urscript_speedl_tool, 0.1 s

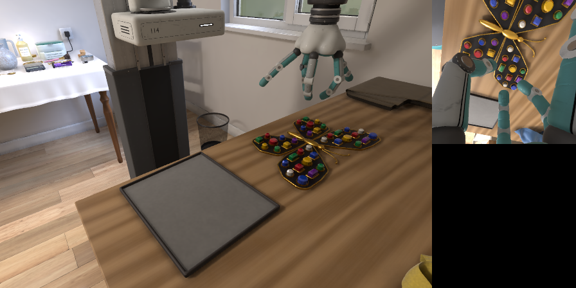R 229 215 602, 0 100 0, 11 0 -99, 44, tips 0 -30 147, 113 -37 129, 17 24 146, -18 24 147, -112 -37 129. Camera 385, -1 52 86, 100 2 0

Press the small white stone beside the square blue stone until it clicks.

speedl(in_tool([-0.083, -0.081, -0.103, 0.00, 0.00, 0.00]), a=5)
rq_move(184)
set_thumb([0.000, 0.000, 0.000])
set_index([0.000, 0.000, 0.000])
set_middle([0.000, 0.000, 0.000])
set_ring([0.000, 0.000, 0.000])
set_little([0.000, 0.000, 0.000])
